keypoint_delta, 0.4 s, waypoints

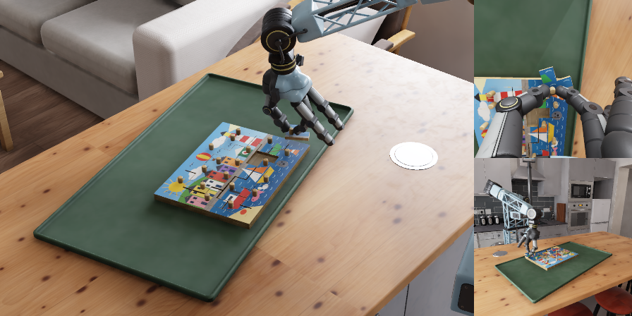R 109 1085 1648, 12 99 9, 88 -6 -48, 9, tips 0 -18 176, 30 116 164, 0 14 178, -30 116 164. Base. Camera 1160, -1 58 81, 100 3 0

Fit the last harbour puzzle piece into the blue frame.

R465501494526499482490500472t500502499i500500500m500497499r500503497
